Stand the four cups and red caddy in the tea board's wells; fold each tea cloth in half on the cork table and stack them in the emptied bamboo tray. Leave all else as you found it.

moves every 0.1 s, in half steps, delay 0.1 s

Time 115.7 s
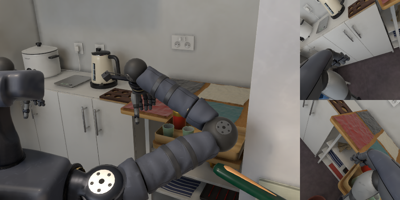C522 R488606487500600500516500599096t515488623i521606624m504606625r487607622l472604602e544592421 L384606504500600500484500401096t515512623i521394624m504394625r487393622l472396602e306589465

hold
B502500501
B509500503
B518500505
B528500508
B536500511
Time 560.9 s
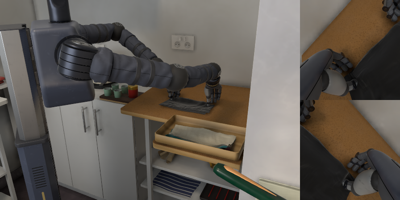C522 R568634574500600500527500596031t516537624i521583625m504582625r487583622l473586609e519572486 L525634596501600500434500425031t516463624i521417626m504418625r487416622l473414609e455553627

L502504500500500500500
L502504500
hold
R500506500
hold
hold
L500506502
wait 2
Li500511500m500510500r500511500l499512501
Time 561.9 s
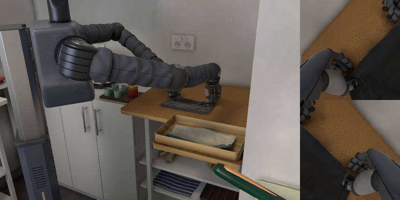C522 R568634574500600500527500596031t516537624i521583625m504582625r487583622l473586609e519573486 L525635596500600499434500425031t516463624i521417626m504418625r487416622l472414609e454553628

Li502507501m499507502r497507502l498514502
Li502507501m499507502r498507502l499514501
Li501507501m499507502r499508501l500513500
Lm499507502r501510500l501513499
Li499508500m499507501r501510500l502510499
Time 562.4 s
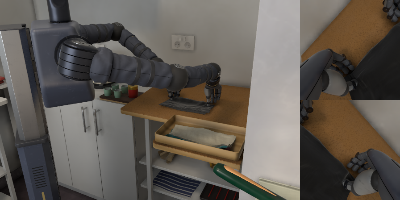C522 R568635574500600500527500596031t516537624i521583625m504582625r487583622l473586609e519572486 L526634596501600500434501425021t516464624i523429627m503426628r485429624l471434610e455553628

Li499509499m499509500r501510499
Li499510499m500509500r501511498
Li499510498r501509498
Li499510498
hold
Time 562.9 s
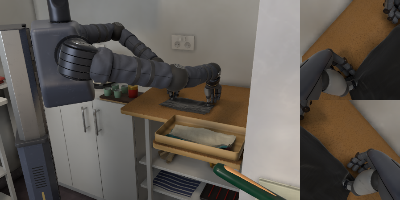C522 R568635574500600500527500596031t516537624i521583625m504582625r487583622l473586609e519572486 L526634596501600501434501425013t516464624i521443625m502430630r487444622l473442609e455552628

hold
hold
Ri500492500m500493500r500493500l499495500
Ri501493502m500492502r499491501l498486502
Ri502493501m499493502r497493502l499486501
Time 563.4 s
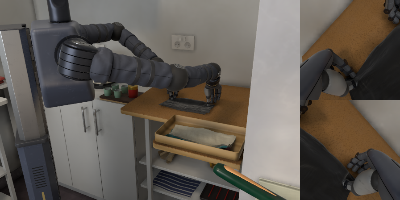C522 R568635574500600500527500596025t516537624i522577626m504577626r487578622l471580610e519572486 L526634596502600501434502425010t516464624i521448624m502430630r487445621l473442609e455552628

Ri501493501m499492501r498493502l499486500
Ri500492500m499492501r500492501l501486499
Ri499492500m499492501r501490500l502489499
Ri499491500m500492501r502490499l502493499
Ri499491499m500491500r502489498
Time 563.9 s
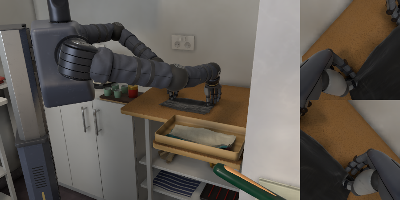C522 R568634574501600501527499596017t516537624i522566627m502572629r486564624l472559609e519572486 L526634596502600501434501425010t516464624i521448624m503430630r487445621l473442609e454552628

Ri499489498r501490498
R502512492i499489497 L496512496
hold
hold
hold
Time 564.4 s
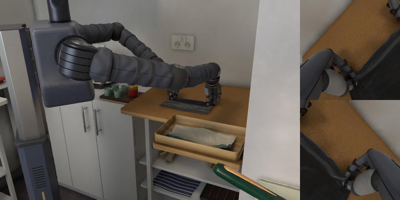C522 R568634574501600501527499596010t516537625i521553624m502569629r487555622l472558609e519573486 L526634596501600501434501425010t516464624i521448624m502430630r487445621l473442609e455552627

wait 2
Rt499505500i500499501m502485496r500495500l500495500 Lt499496500i500502501m502516496r500505500l500505500
R500512494 L494512498
Rt499505500i500497501m501487497r500495500l500495500 Lt499496500i500504500m501515496r500505500l500506500
Rt499507500i500495500m500493499r500496500l500495500 Lt500494500i500506499m500510498r500504500l500506500
Rt500502499i500493498m500493499l500495500 Lt500493500i500504499m500508499
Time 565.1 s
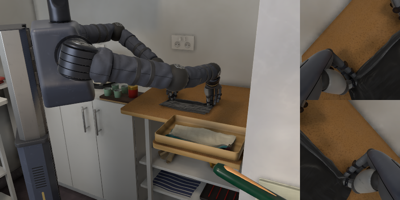C522 R568634574501600501527499596000t515539626i521554627m504555627r487549622l472552609e519573486 L526634596501600500434501425001t515462625i521448626m504444627r487452622l472449610e455553628

Ri500497499m500492499 Lt500494499i500503499m500508498
Rt500506498i499495498m501496498 L498508498t500491497i499507498m501505497
Rt500514496i499492497m501496497 Lt501483494i499511496m501507496
Rt501521493i499489496m501495496 Lt501477491i498514494m501508495
Rt502523491i499487495
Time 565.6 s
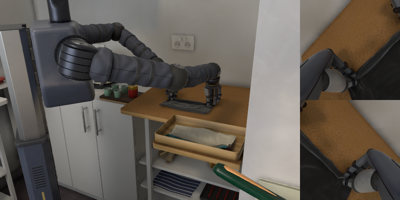C522 R568634574500600500527500596000t515540625i521554626m504554627r487547621l472549609e519573486 L526634596501600500434500425000t516460626i521448626m504446627r487453621l472451610e454553628

hold
Rt501522492
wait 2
R500504498 L496504502
R500500496i498486495 L496500502
R500492496 L496492500
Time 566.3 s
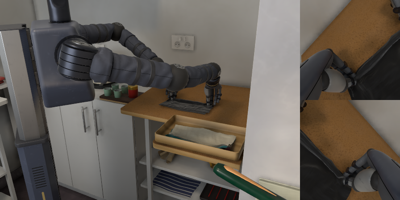C522 R568634574500600500527500596000t516541625i522554627m504554626r487547621l472549609e520572485 L526634596501600499434500425000t514460625i519447626m504446626r487453621l472451610e454553628

R500484494 L496484498502500502500
R500478492 L496478496
R499474490502500500500 L496476494502502500500m501508497
R497474490504500500500 L494476494
R497474490 L494476492502500498500
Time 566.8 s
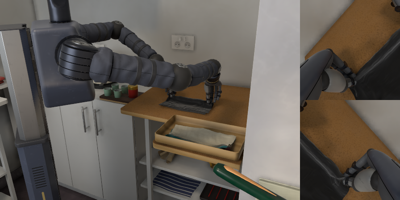C522 R567629572500600501527499596000t516540626i522553627m504554626r487547621l472549609e522571480 L525629594500600501433500426000t514460625i519447626m504447627r487453622l472451610e454550628

R497476490502500500500 L494476492
R499480490502500498500 L494480492502500498500
R498486494 L496486496
R500490496502500500500 L498492496
hold
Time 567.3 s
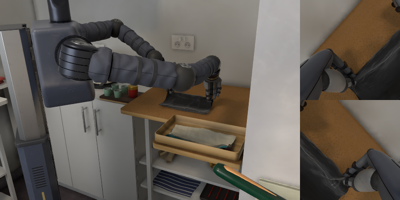C522 R566624570501600503527497596000t516540626i522553627m504554626r487547621l472549609e524569476 L524624593502600502433503426000t514460625i519448626m504447627r487453622l472451610e454548628

R500498498 L498500500502500500500
hold
L500500500500500500500
R502498498 L500498500e502494500
R500492496e502498500 L498494498e502490498
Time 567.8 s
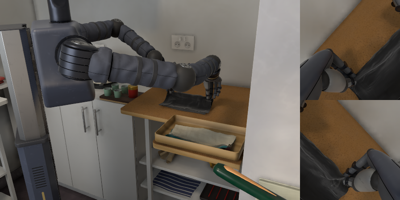C522 R566624570500600503527497596000t516540626i522553627m504554626r487547621l472549609e524569475 L524624593502600503433503425000t514460625i519448626m504447627r487453622l472451610e454548628

R498486494502500498500e507492484 L496486492502500498500
R495478488 L493476488
R493466482504500498500 L493466484502500498500
R491456480 L491458480502500496500
R489452477504500498500 L489454475504500496500e506474494
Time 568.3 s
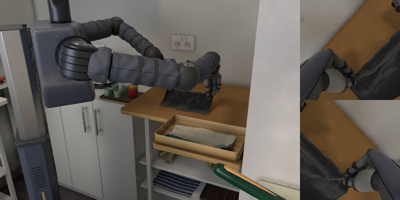C522 R565617567502600506527494596000t516540626i522553627m504554626r487547621l472549609e526566468 L522616589504600504434506426000t514460625i519448626m504447627r487453622l472451610e454545628

R491450474504500498500 L491452474504500496500e508470492
R495450472504500498500 L497452472502500496500e513472487
R500454470504500496500 L502454468502502496500
R504454468504500496500 L504456468
R510458464502500496500 L510460464502502496500
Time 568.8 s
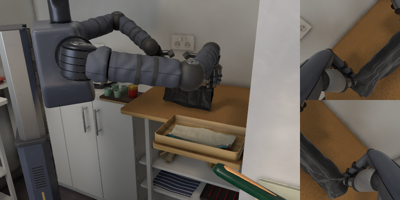C522 R564604559505599510527489596000t516540626i521553626m504554626r487547621l472549609e528562457 L522604581507599507433510426000t514460625i519448626m504447627r487453622l472451610e458538625

R514466461502500496500 L514466461
R520476457502502496500 L522476457500502496500
R526484455500502494500e500488466 L526484457500504496500
R530492455498502494500e498486466 L530492455498504498500
R530496457500502494500e498496470 L532496456498504498500
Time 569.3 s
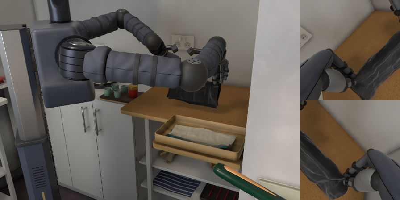C522 R571598548510599510528487595000t516540626i521553626m504554626r487547621l472549609e528558447 L528598570511599507432512428000t514460625i519448626m504447627r487453622l472451610e466536617

R530498455500502494500 L530498455498504496500
R528500453498502494500 L528500455500504496500
R526500451498502496500 L526502453e530500461
R524502451500502496500 L522502451498502498500e528500461
R521504449500502496500 L521502449e526500461
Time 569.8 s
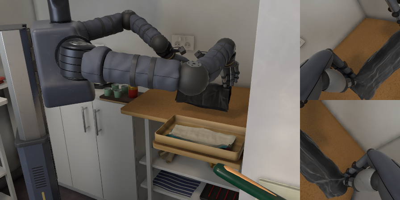C522 R578598535515598510529486595000t516540626i521553626m504554626r487547621l472549609e527559438 L536598557513599506430513430000t514460625i519448626m504447627r487453622l472451610e474536606

R517506449498502496500 L517504451498502498500
R514506455498502496500 L512504455
R510504462 L510504460
R507502472498502498500 L507502472500502498500
R505502480 L505502482
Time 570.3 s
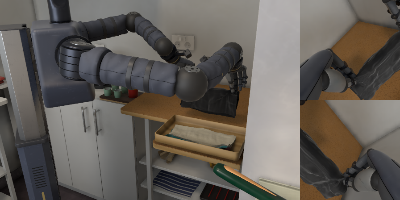C522 R582599524518598509530486594000t516540626i521553626m504554626r487547621l472549609e525560430 L540599546515599505429514431000t514460625i519448626m504447627r487453622l472451610e480538597

R502500492 L502502492
hold
hold
R500500500
hold
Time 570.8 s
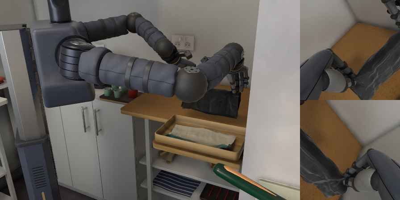C522 R583599523518598508530486594000t516540626i521553626m504554626r487547621l472549609e524560430 L541599545515599505429514431000t514460625i519448626m504447627r487453622l472451610e480538596

hold
hold
hold
hold
hold
hold
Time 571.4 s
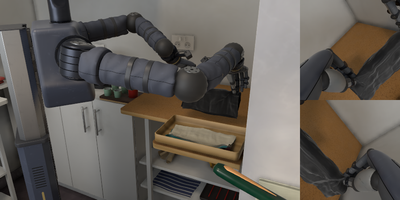C522 R583599523518598508530486594000t516540626i521553626m504554626r487547621l472549609e524560430 L541599545515599505429514431000t514460625i519448626m504447627r487453622l472451610e480538596

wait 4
R498500496 L498500496
R497500490 L497500490
R495500482 L495500482
R493500476 L493500476
R493500472 L492500470
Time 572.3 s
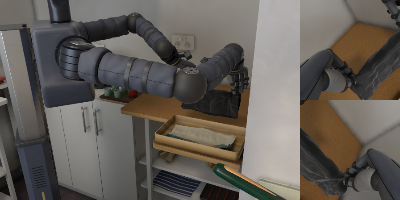C522 R582599519518598508530486594000t516540626i521553626m504554626r487547621l472549609e523560426 L540599542515599505429514431000t514460625i519448626m504447627r487453622l472451610e482539594

R492500468 L490500467
R490502467 L490500467e509496474
R488504467 L488502467
R488504467e484494467 L486504467
R486504467 L486506467
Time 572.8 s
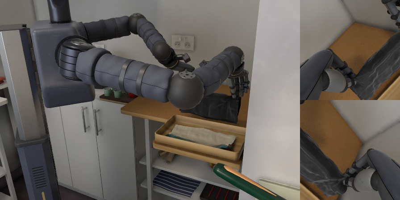C522 R579600510518598508530486594000t516540626i521553626m504554626r487547621l472549609e519560418 L537600532515599505429514431000t514460625i519448626m504447627r487453622l472451610e484539587

R486506469 L486508469
R486510469500500500500 L484508469e507522482
R486510469 L484510469e507538484
R485512471 L483512471e507546482
R485512471e491502486 L485512471e505542480
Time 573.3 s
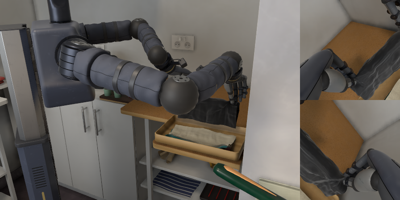C522 R575602502519598509530486594000t516540626i521553626m504554626r487547621l472549609e515560410 L533602524515599505429514431000t514460625i519448626m504447627r487453622l472451610e487546581

R486514469e481500473 L485514471e503530478
R486512469 L485514471
R485512471 L485512471
R485512471 L484512469
R483514471 L483514471
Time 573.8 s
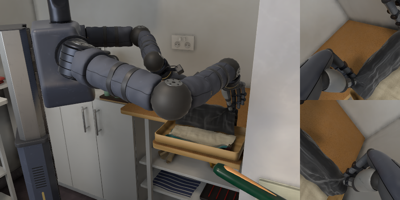C522 R571606494519598509530486594000t516540626i521553626m504554626r487547621l472549609e509560403 L529606516515599505429514431000t514460625i519448626m504447627r487453622l472451610e488552574

R485514471 L485514473498500500500
R485516471498502500500 L485516473e501524478
R485518473 L485516473496500500500e499536480
R487518473498502500500 L485518473496502500500e497536484
R489518475496502500500 L487520475496502500500e497526486
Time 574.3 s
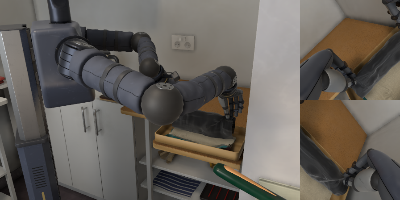C522 R567610486519598507531487594000t516540626i521553626m504554626r487547621l472549609e504559397 L525610508515599503429513431000t514460625i519448626m504447627r487453622l472451610e488559569

R487522477496504498500 L487522477494502500500
R489526479496506498500 L487526479492502500500e496530492
R491526480494506498500 L489526479492502500500e492544496
R491526482492506500500 L491526482490502497500
R491526482492506500500 L491528484488502497500
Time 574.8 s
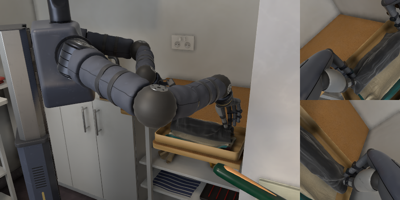C522 R565617480520598501536491593000t516540626i521553626m504554626r487547621l472549609e501559394 L523617502516599495428508431000t514460625i519448626m504447627r487453622l472451610e486567566

R489528481492506500500 L489528483488504499500e490538503
R491528484490506499500 L489528483490504501500e486546503
R493524486490506499500 L491524486490502501500e488536503
R493520490492506500500 L493520490490500501500e492522504
R494516492 L494514494e492520504
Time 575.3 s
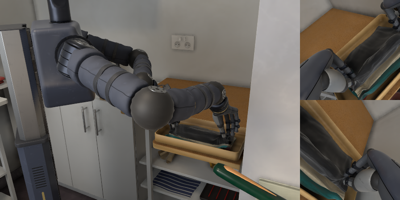C522 R562624475521598492541499591000t516540626i521553627m504554626r487547621l472549609e499560393 L520624497515598485426501433000t514460625i519448626m504447627r487453622l472451610e484576567

R496510494496502500500 L496510496496500500500e492520502
Le494514502
R500502500
hold
hold
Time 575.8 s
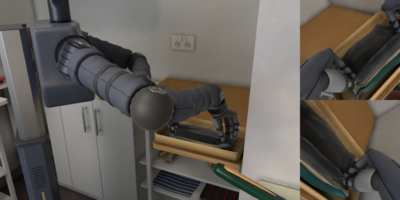C522 R562626474520597490542500591000t516540626i521553627m504554626r487547621l472549609e499560393 L520625497515597483426500432000t514460625i519448626m504447627r487453622l472451610e482579567

R500500498t501521492 L498500500t503479492i501514495
R498500496498500500500t501514494i499492496m501496497r500504501l500504500 L498500498498502502500t502486494i501509496m500504497r500496500l500496500
R496500494496500502500t500502497i500503499m500502498r500510501l499509501 L496502494496502504500t501498498i501499499m500497499r500491500l499492500
R496500494494500504500t499493499i500509500m500507499r500509500l500513500 L496502494496500506500t500506499i500490500m500491499r500485501l500488500
R496502492494500504500t499491500i499507499m500507500r500511500l500509500 L496500492496500506500t500506499i500486501m500490500r500490500
R496502492492500504500l500506500 L497500490494500506500t500507500i500487500m500494500r500494500l500493500
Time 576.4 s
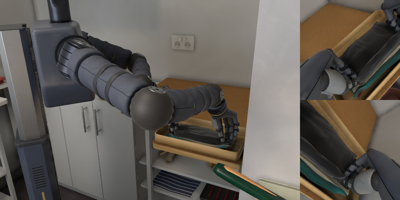C522 R561626473519597487542504591006t515538624i521559626m504558625r487556622l472559609e499560393 L519626495512597481426496433005t515463624i521445626m504442625r487442622l472442610e482580567

R494500492492500504500t500497500m500501500l500503500 L495500490494500506500t500503500i500496499l500496500
R494500492492500504500 L495500490494500506500i500502499
R493500490492500504500 L495500490494500506500
R494498492494500504500 L494498492496500506500
R496498494496500502500 L496498494498500504500
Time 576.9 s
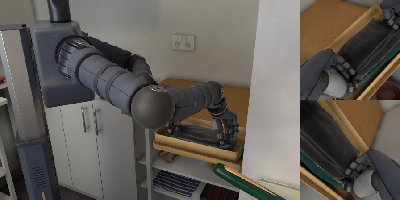C522 R560626470516597480542512590014t515533624i521562625m504561625r487562622l472563609e500559393 L518626492507597475426488434014t515468624i521439625m504439625r487438622l472436610e482582566

R498498496 L498500496498500502500
R498498498498500500500 L498500498
hold
R500500502
hold
